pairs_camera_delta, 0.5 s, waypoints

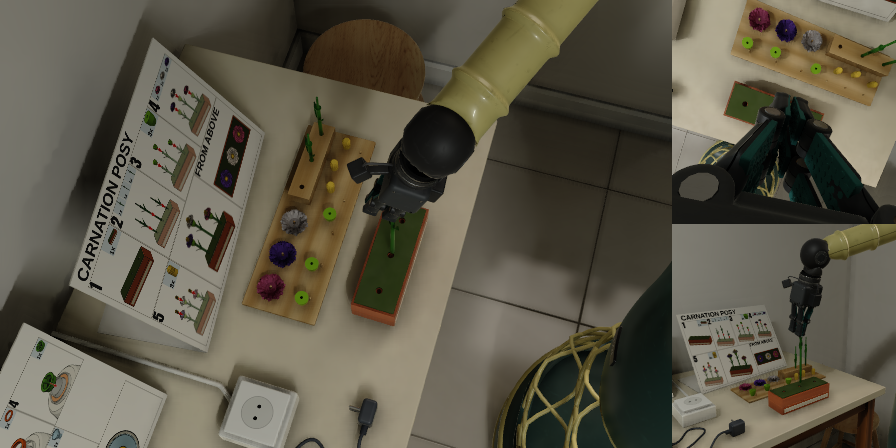R 69 -26 1247, -24 32 92, 24 -89 38, 3. Base. Camera 1382, -4 -40 -92

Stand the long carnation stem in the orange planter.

position x=-1 y=+3 z=+8 rotation rx=+0.1 ry=-0.1 rz=+0.1 grip=-3 | base forward=+0 left=+0 turn_left=+0.0
